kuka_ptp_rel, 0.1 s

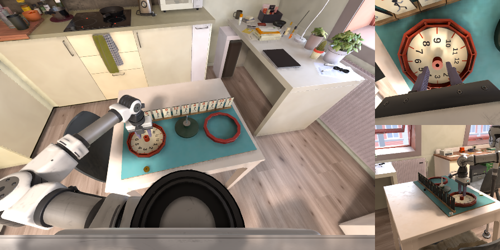R joints -88 86 101 114 98 82 -40, 620 221 812, 0 0 -100, 21 -98 0, 42. Torso joints 643. Base. Head 0 54. Camera 243 0 1425, 59 0 -81, 0 -100 0

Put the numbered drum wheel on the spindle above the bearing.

PTP_REL {A1 0.28, A2 -0.52, A3 0.72, A4 -0.52, A5 0.69, A6 -0.49, A7 0.08}
